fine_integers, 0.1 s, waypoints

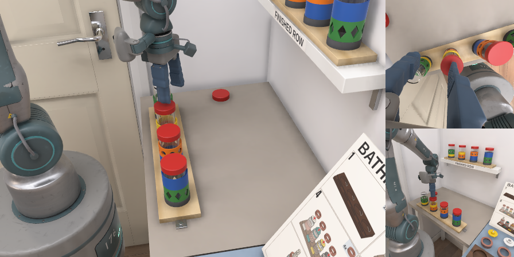R 284 217 141, 0 0 -100, -26 -96 0, 61. Camera 509 -570 639, -16 79 -59, 99 16 -5
28429,21658,14062,-31124,4157,41,6124

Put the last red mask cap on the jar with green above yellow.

33551,31504,11667,-31123,4163,31,6124
